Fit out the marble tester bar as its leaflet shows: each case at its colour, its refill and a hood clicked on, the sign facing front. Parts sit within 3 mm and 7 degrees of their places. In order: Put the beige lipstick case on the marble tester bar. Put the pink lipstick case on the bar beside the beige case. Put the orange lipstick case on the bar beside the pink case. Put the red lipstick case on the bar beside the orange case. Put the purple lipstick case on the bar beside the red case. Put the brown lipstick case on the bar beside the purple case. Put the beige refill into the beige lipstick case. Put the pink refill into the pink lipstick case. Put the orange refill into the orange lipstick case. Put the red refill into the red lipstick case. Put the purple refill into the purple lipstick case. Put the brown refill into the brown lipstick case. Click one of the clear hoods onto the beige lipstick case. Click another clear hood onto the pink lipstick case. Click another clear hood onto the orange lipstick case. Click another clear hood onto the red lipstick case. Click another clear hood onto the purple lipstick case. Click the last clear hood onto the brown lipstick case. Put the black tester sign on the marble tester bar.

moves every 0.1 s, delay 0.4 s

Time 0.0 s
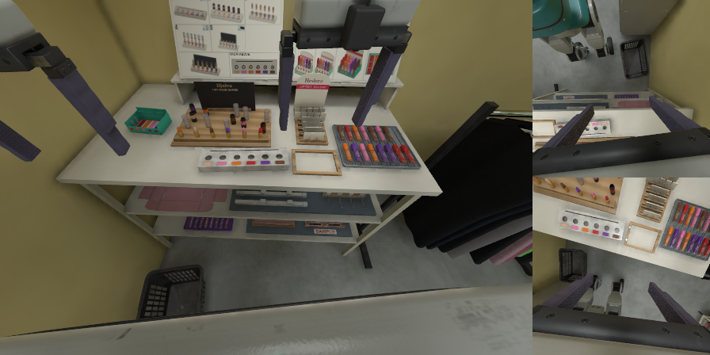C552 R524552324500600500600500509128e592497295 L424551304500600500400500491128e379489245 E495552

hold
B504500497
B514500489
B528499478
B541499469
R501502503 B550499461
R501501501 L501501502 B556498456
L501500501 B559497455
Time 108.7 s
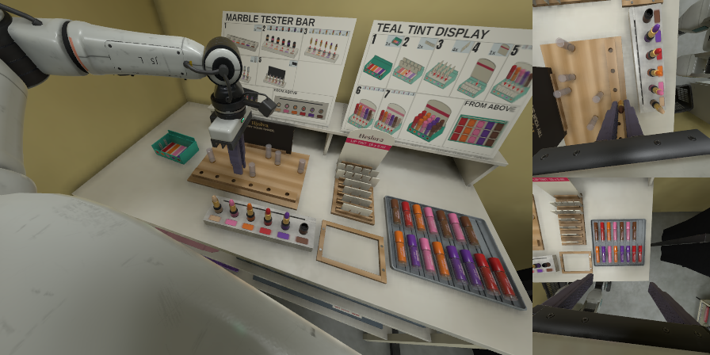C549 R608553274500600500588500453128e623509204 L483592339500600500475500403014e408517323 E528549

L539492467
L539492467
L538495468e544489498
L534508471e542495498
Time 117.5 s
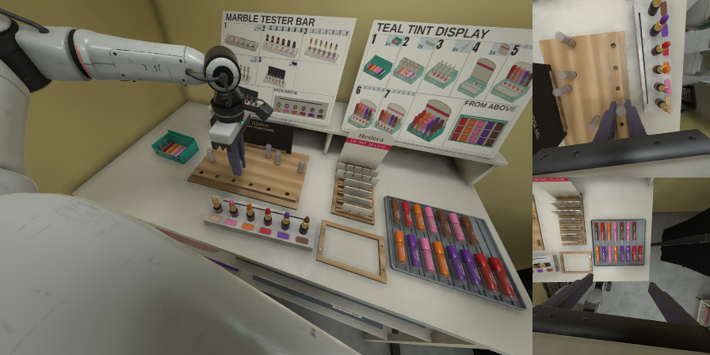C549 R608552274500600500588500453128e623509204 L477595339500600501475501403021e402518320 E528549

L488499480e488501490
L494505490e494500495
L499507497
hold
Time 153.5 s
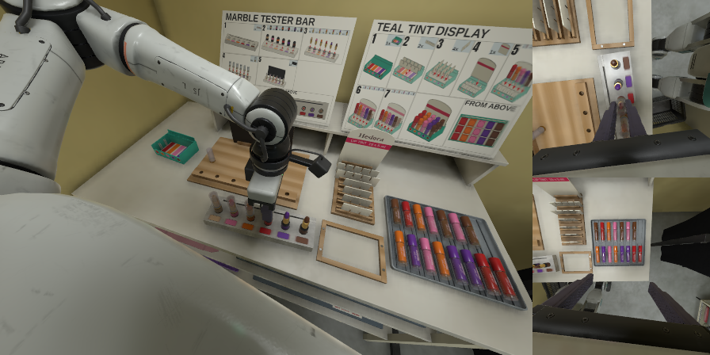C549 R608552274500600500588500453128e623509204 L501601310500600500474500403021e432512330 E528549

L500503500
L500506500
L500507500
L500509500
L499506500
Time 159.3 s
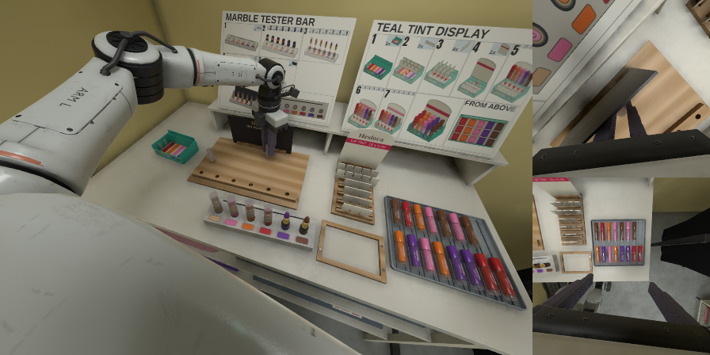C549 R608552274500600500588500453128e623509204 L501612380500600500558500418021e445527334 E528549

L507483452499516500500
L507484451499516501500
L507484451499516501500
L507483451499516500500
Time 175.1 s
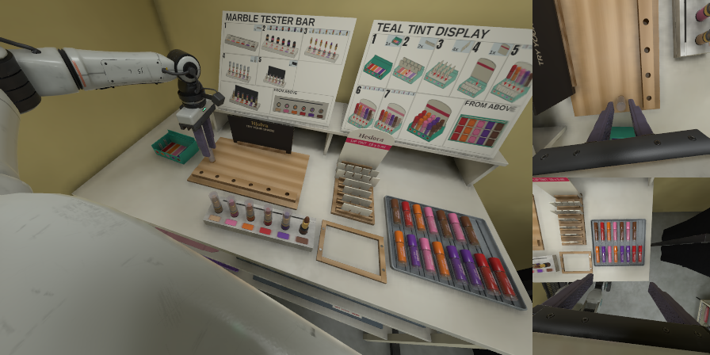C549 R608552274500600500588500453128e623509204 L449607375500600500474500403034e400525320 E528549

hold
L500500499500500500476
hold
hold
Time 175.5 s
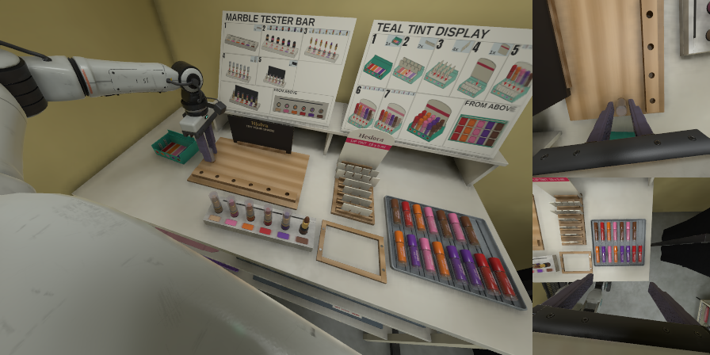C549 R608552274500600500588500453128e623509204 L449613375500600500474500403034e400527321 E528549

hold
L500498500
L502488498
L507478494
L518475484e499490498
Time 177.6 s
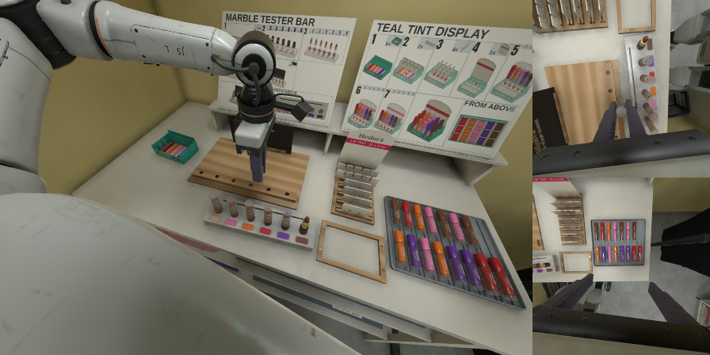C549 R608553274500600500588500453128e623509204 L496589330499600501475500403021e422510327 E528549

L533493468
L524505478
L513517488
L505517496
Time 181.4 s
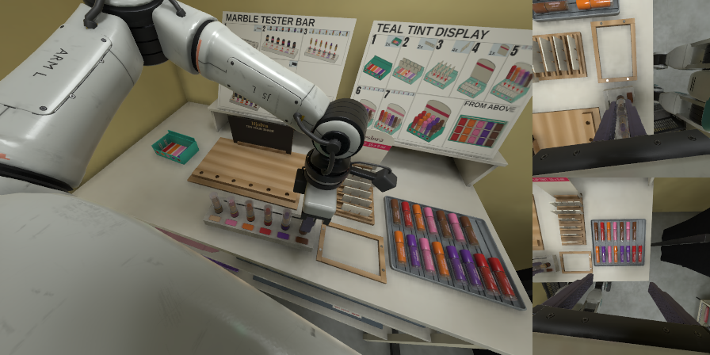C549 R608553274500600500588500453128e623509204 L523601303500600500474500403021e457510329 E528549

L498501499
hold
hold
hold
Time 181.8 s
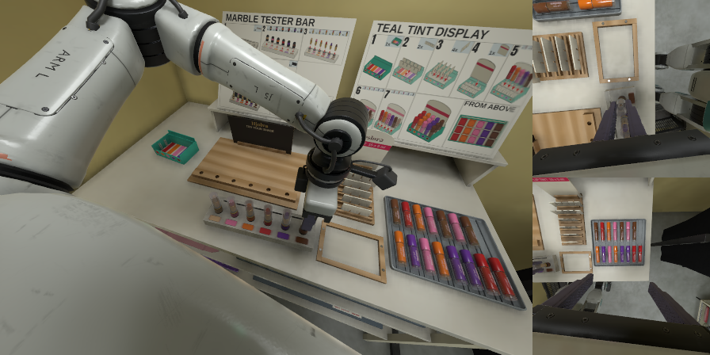C549 R608553274500600500588500453128e623509204 L524602304500600500475500403021e457510329 E528549

L500502500
L500505500
L500507500
L500509500
L499505500
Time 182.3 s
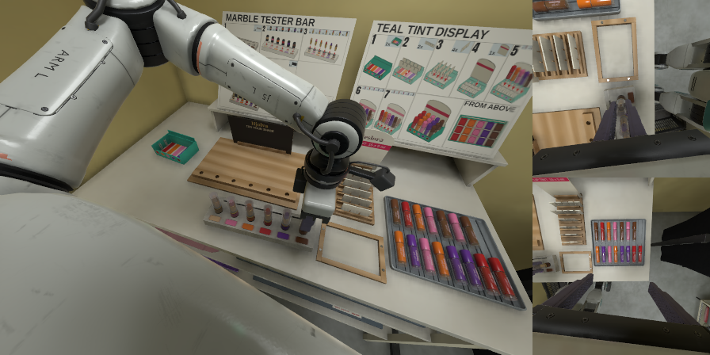C549 R608553274500600500588500453128e623509204 L523602304500600500474500403021e457510329 E528549

L499501501
L500500500
hold
L500500500
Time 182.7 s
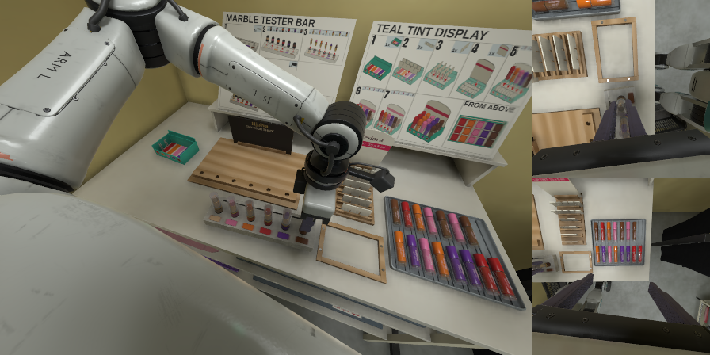C549 R608553274500600500588500453128e624509204 L523603304500600500475500403021e457511330 E528549

hold
L500500500500500500513
hold
hold
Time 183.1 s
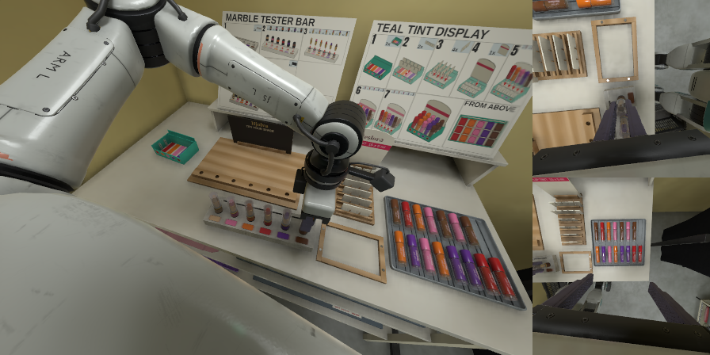C549 R608553274500600500588500453128e623509204 L523602304500600500474500403021e457511329 E528549

hold
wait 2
L500498500500500500506
L500489500
L500478501
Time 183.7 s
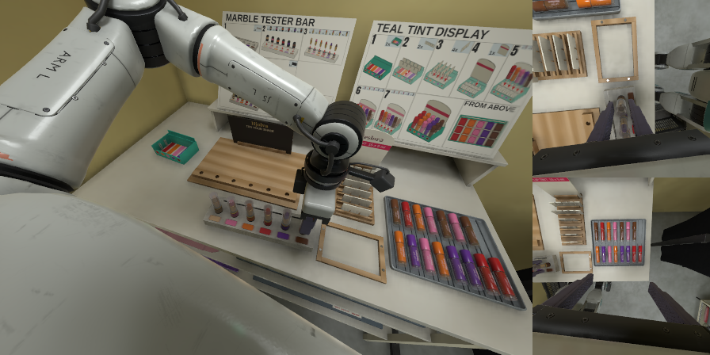C549 R608553274500600500588500453128e623509204 L523602304500600500474500403034e457511329 E528549

L500465501e491481494
L498456504501500500500
L494460517
L490471531500501500500
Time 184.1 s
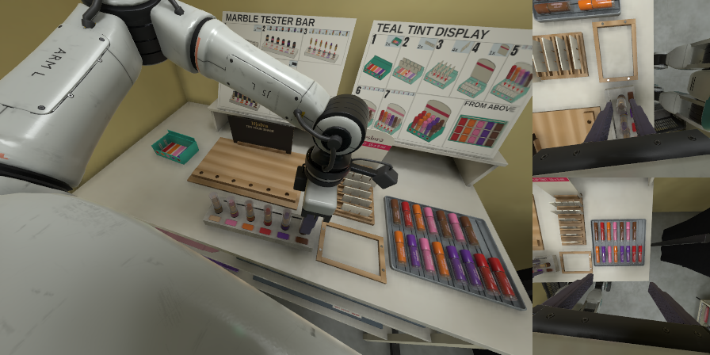C549 R608553274500600500588500453128e623509204 L523597304500600500474500403040e456508329 E528549

L486485541500501500500
L484495545501501500500
L484500547
L484500548502500500500
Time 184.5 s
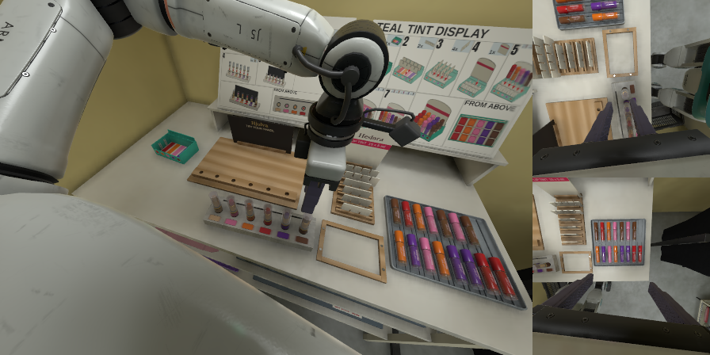C549 R608552274500600500588500453128e623509204 L521581310500600501474501403040e450502327 E528549

L483500548e485505501
L484500547501501500500e488504501
L484499548502501500500
L484500548
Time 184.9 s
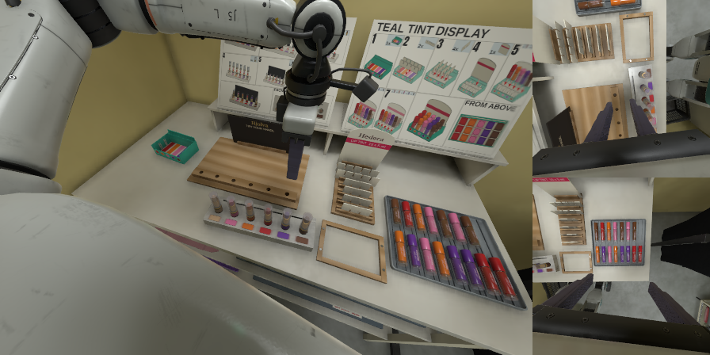C549 R608552274500600500588500453128e623509204 L514579330501600502473502404040e440505328 E528549

L484500547
L484499547502501500500
L484499547
L484499548
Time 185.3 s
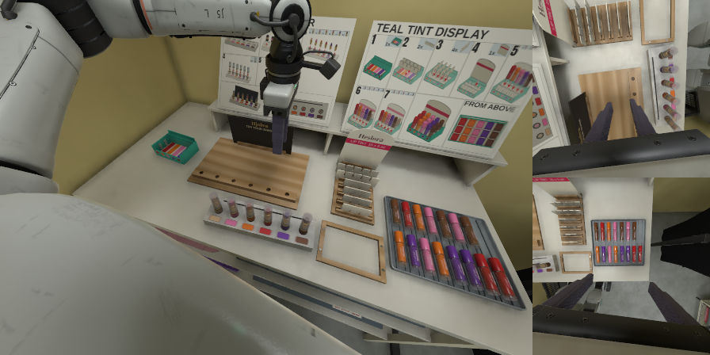C549 R608553274500600500588500453128e623509204 L507579351501600503472504404040e434508329 E528549

L485500547502500499500
L486500545
L489504536502501500500
L492507526
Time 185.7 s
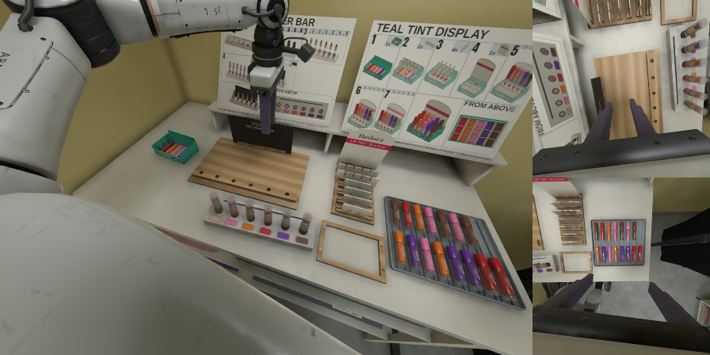C549 R608553274500600500588500453128e623509204 L500578372501600504471504404040e434511330 E528549

L497508514
L500508505
hold
hold
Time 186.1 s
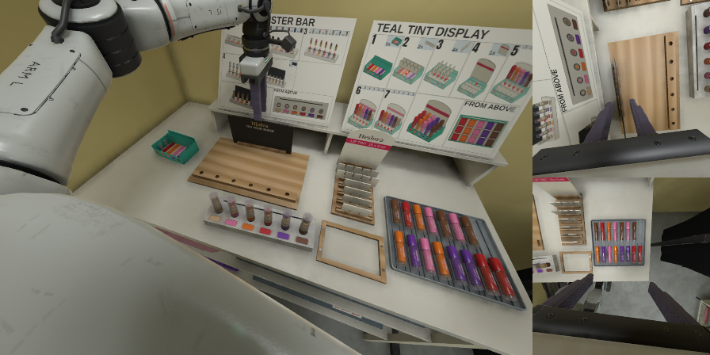C549 R608553274500600500588500453128e623509204 L494580390502600505470506405040e440515332 E528549

hold
hold
L501507498
L501515496499500500500
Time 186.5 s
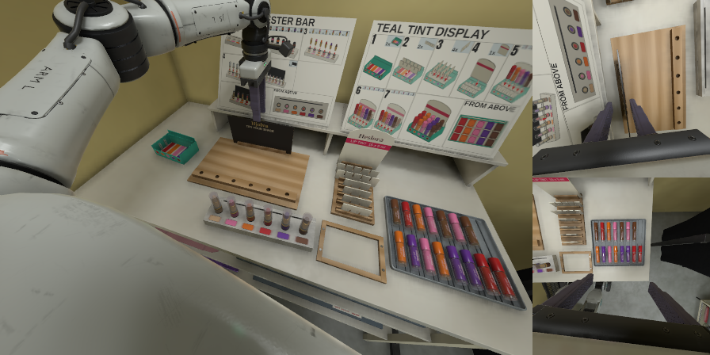C549 R608553274500600500588500453128e623509204 L493582392502600506470507405040e442517332 E528549

L500522497498500501500
L500525500498500501500
L501521501
L501514500499500500500
L500507500
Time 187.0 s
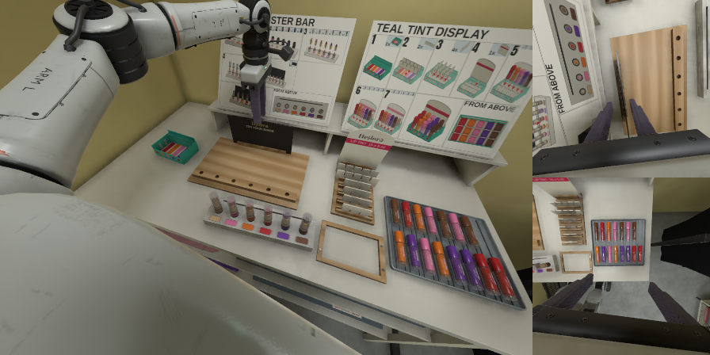C549 R608553274500600500588500453128e623509204 L493585392502600506470506405040e441518333 E528549

L500502500
hold
L500499500500500500460
hold
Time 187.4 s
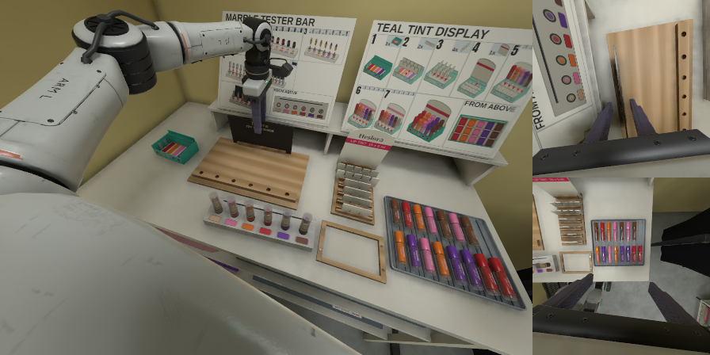C549 R608553274500600500588500453128e623509204 L494595391501600503470503405040e443523333 E528549

L500500500
hold
hold
hold
L499499499
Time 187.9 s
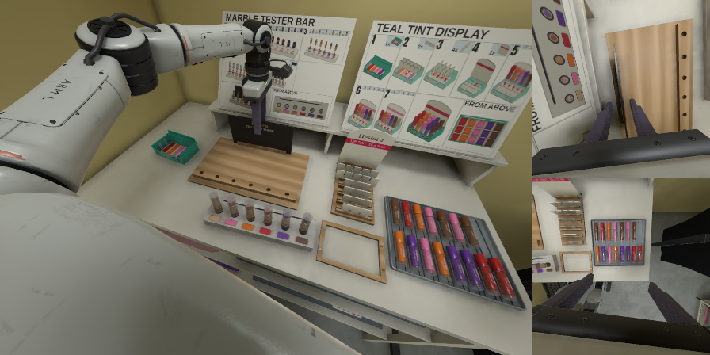C549 R608553274500600500588500453128e623509204 L494595391501600503470503405040e443523333 E528549

L499494499
L500485499
L500472498
L500464494500499501500e501480496
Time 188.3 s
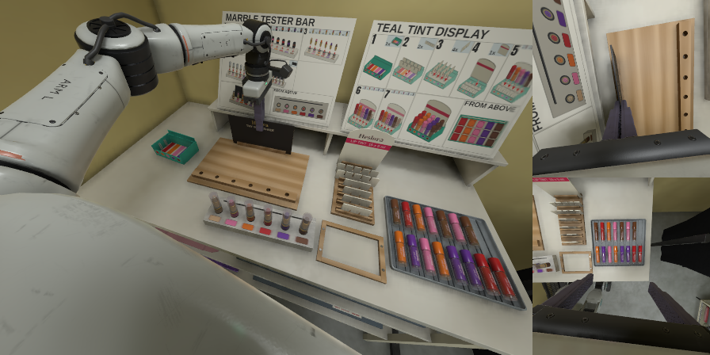C549 R608553274500600500588500453128e623509204 L494595392501600504470504405002e443523333 E528549

L500465480500499501500
L501473465499499501500
L501485454499499501500
L502496448
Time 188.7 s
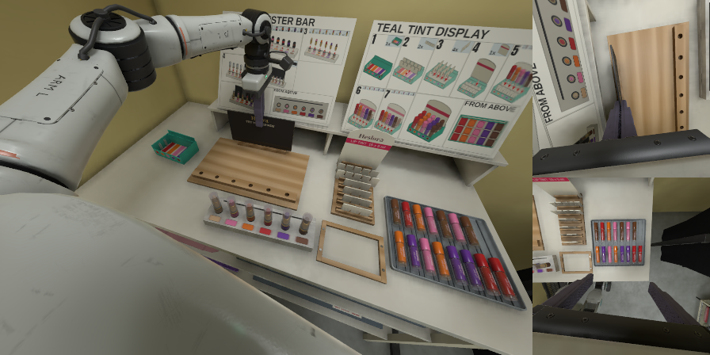C549 R608553274500600500588500453128e623509204 L493588391501600503470503405002e443520333 E528549

L502500446498500501500
L503499446498499501500
L503499446e486492494
L503500446499499501500e490492495
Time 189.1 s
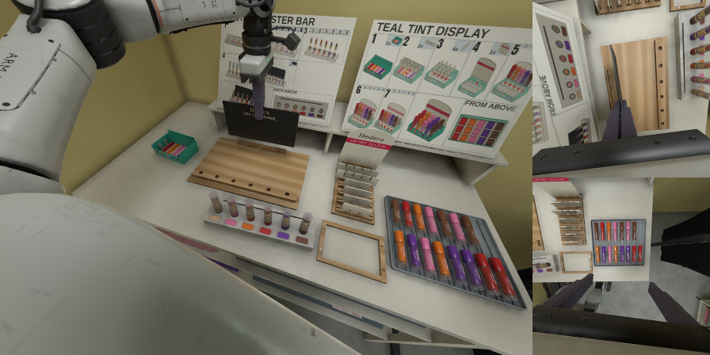C549 R608552274500600500588500453128e623509204 L494576378499600504472503404002e434511330 E528549

L502500446e494493496
L503500446498500501500e496492496
L503499447498499501500
L503501450
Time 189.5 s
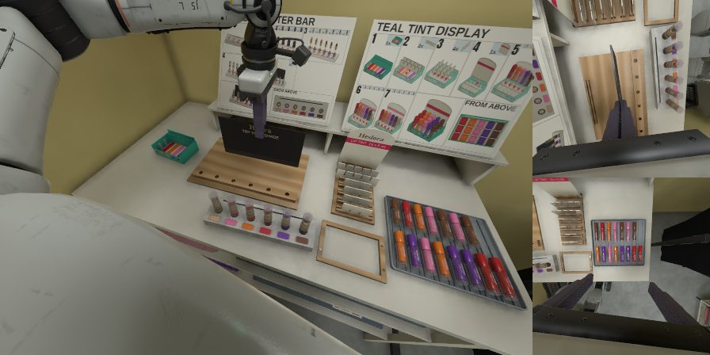C549 R608552274500600500588500453128e623509204 L495576354498600503473503404002e425508327 E528549

L502509462
L501517478
L501517490
L501511497499500500500
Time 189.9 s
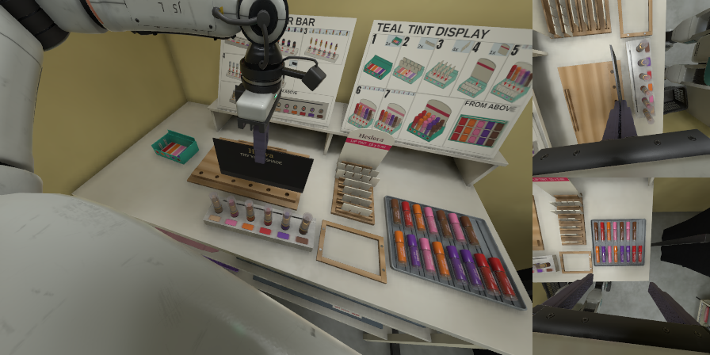C549 R608553274500600500588500453128e623509204 L496576330496600502474501403002e423505326 E528549

L500505500
hold
hold
hold
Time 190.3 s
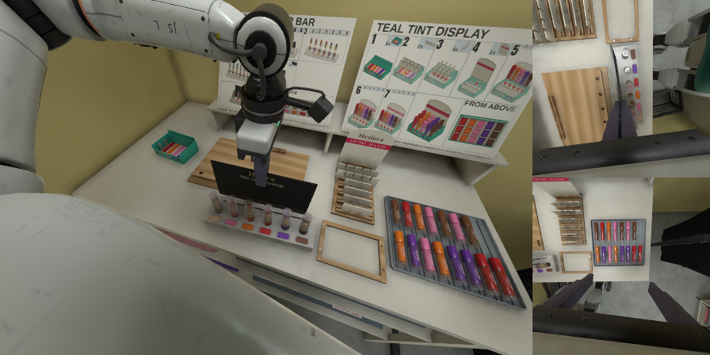C549 R608552274500600500588500453128e623509204 L496582319496600502474501403002e425505326 E528549

hold
L501501500
L501503500
L500505500
L500505500
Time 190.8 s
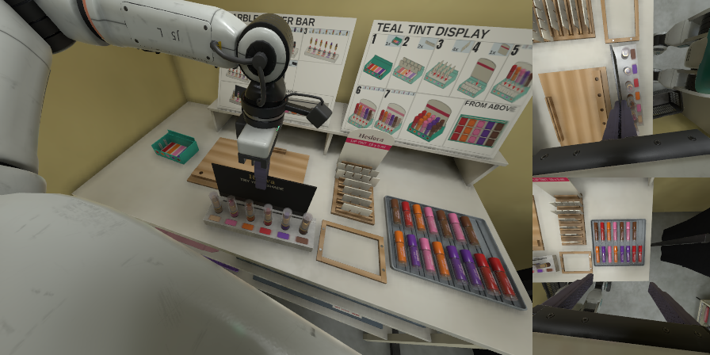C549 R608552274500600500588500453128e623509204 L496583319496600501474500403002e425506327 E528549

L500505500
L500505500
L500505500
L500505500
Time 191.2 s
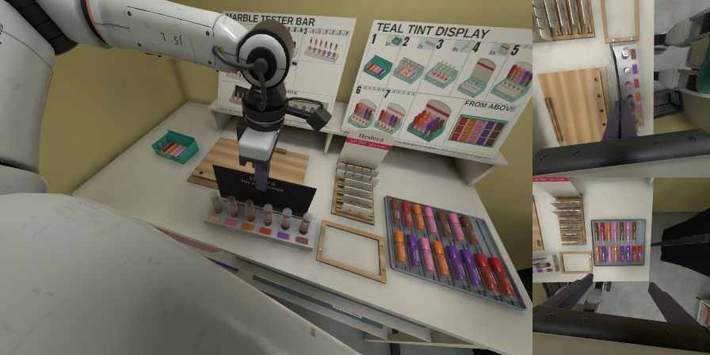C549 R608552274500600500588500453128e623509204 L496585319496600501474500403002e425507327 E528549

L500504500
L500503501
L500501503
L501501504
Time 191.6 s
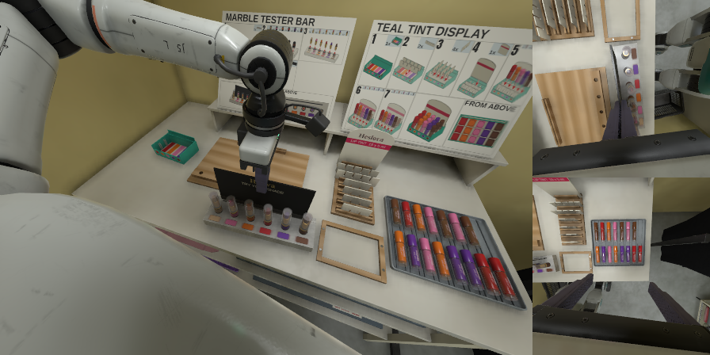C549 R608552274500600500588500453128e623509204 L497587319496600501474500403002e426508327 E528549

L501500505
L502500504
L501501501e502496499
L501502498
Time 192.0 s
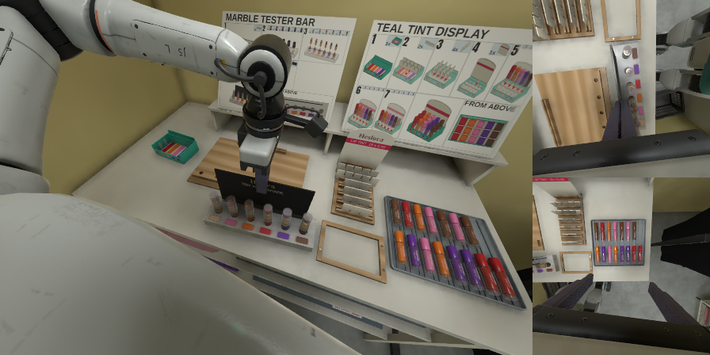C549 R608552274500600500588500453128e623509204 L497588320496600501474500403002e425509328 E528549

L502502498
L503502499
L503503500
L502504501
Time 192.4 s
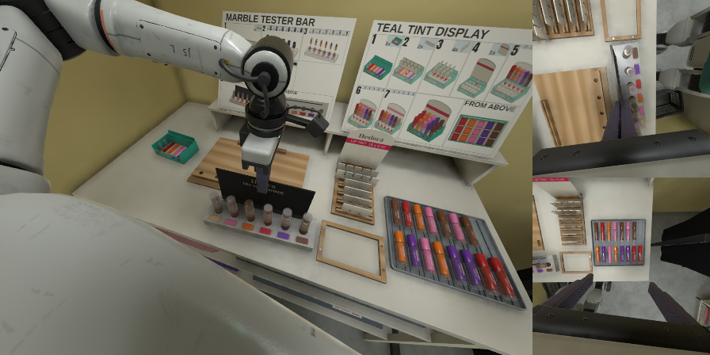C549 R608552274500600500588500453128e623509204 L497589320496600500474499403002e426508328 E528549

L501505502499500499500
L500505502499500498500
L499504502500500497500
L498504502500500497500
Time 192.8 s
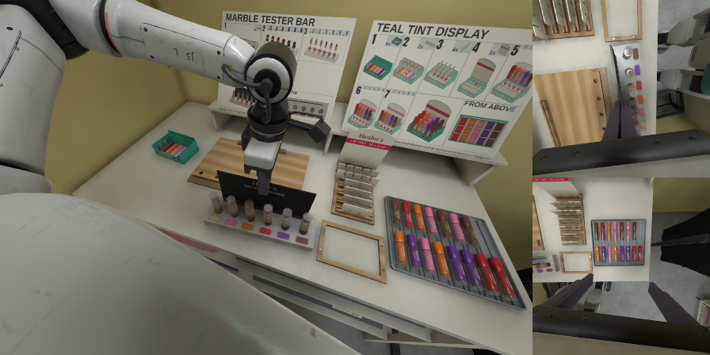C549 R608553274500600500588500453128e623509204 L498590319495600501474500403002e428508328 E528549

L498504503500500497500
L498503502
L499501502501499499500
hold
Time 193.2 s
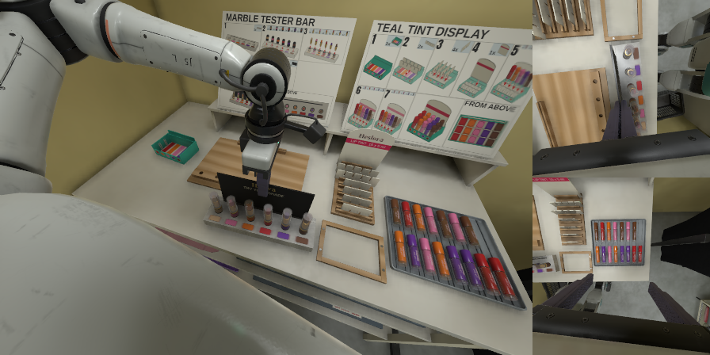C549 R608553274500600500588500453128e623509204 L497592320497600499474499403002e426510328 E528549

hold
L500500502500500500500
L501500503500500500522
hold
L500500502
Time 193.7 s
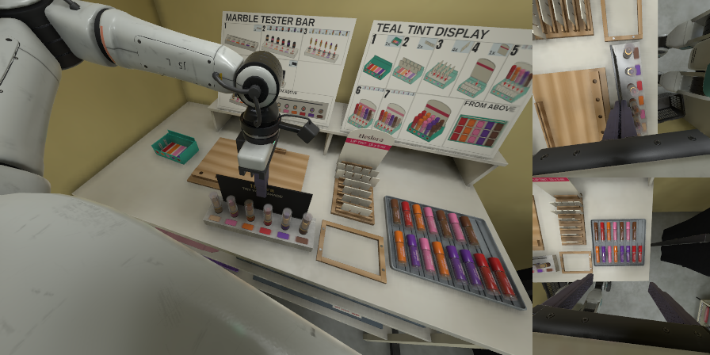C549 R608553274500600500588500453128e623509204 L496593320500600498474498403002e423511328 E528549

hold
L500500500500500500500
hold
hold
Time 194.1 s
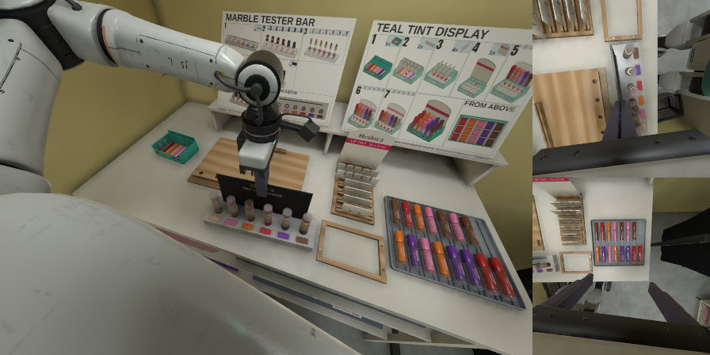C549 R608553274500600500588500453128e623509204 L497593321499600497474497403015e423512328 E528549

L500496499
L500492499
L500493500
L500496501
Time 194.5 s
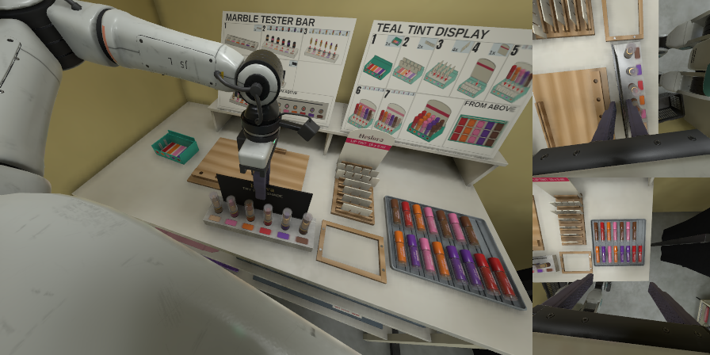C549 R608553274500600500588500453128e623509204 L497593321499600498475497403024e423512328 E528549

L500498500
hold
hold
L500500500
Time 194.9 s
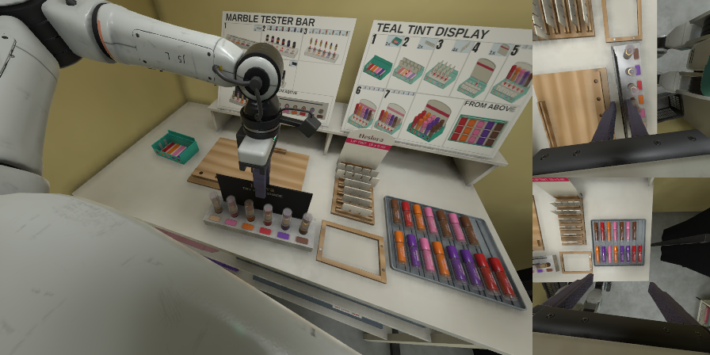C549 R608553274500600500588500453128e623509204 L497591321499600498474498403024e423511328 E528549

L500498500500500500536
L500488500
L499477500
L493466499
L485460497e483485488
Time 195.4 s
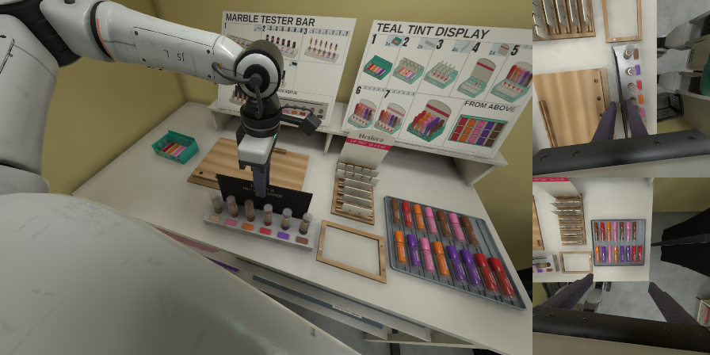C549 R608553274500600500588500453128e623509204 L497590321499600498474498403024e423510328 E528549

L474468494
L467480493
L470488494
L478493496
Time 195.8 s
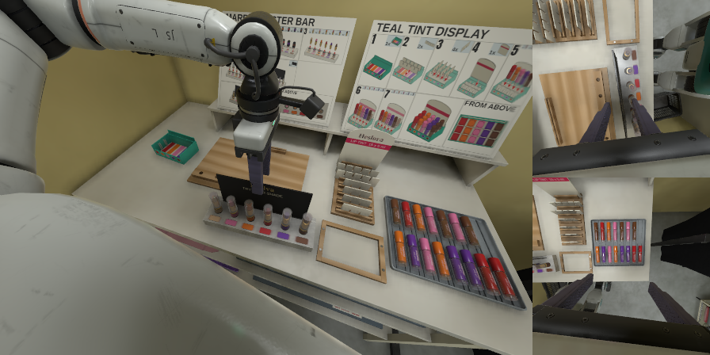C549 R608553274500600500588500453128e623509204 L494578320500600498475498403060e418505324 E528549

L489497498
hold
hold
hold
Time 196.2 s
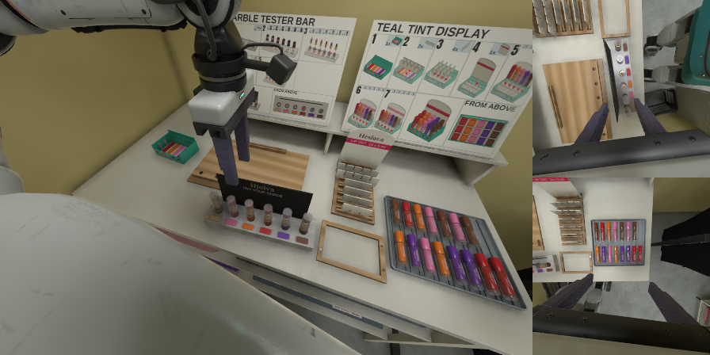C549 R608552274500600500588500453128e623509204 L483570318500600498474498403060e408506320 E528549

hold
hold
hold
hold
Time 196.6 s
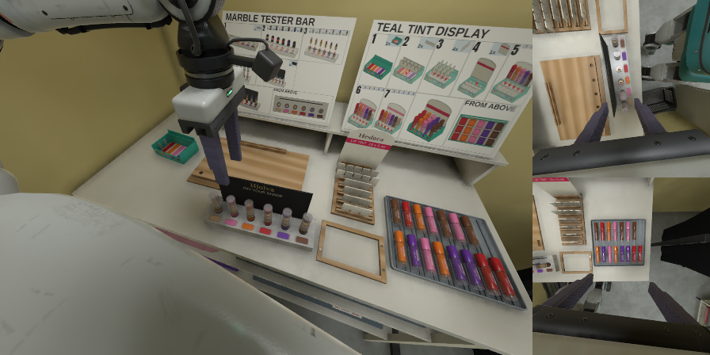C549 R608552274500600500588500453128e623509204 L480569317500600498474498403060e405507319 E528549

hold
hold
hold
hold
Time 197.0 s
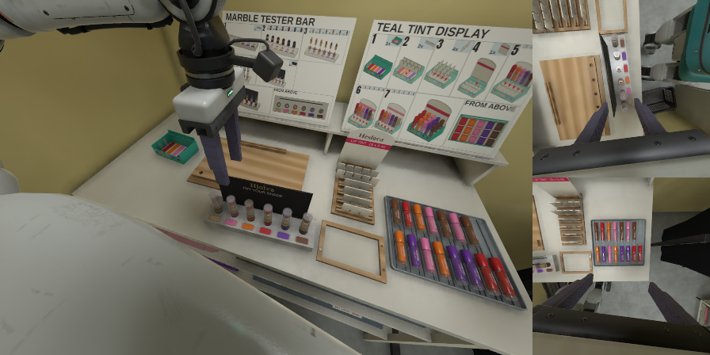C549 R608552274500600500588500453128e623509204 L480569317499600498475498403060e405507319 E528549

hold
hold
hold
hold
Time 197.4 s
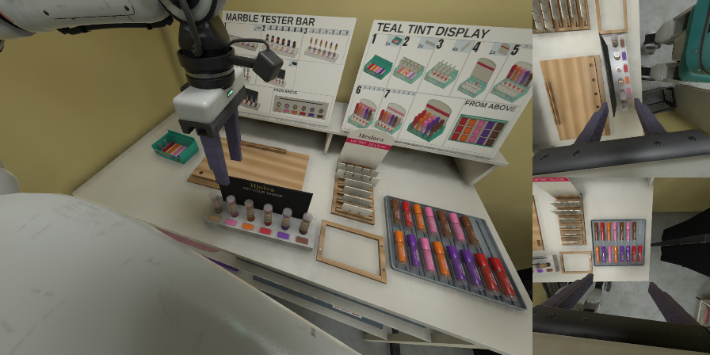C549 R608552274500600500588500453128e623509204 L480569317499600498475498403060e406507319 E528549

done
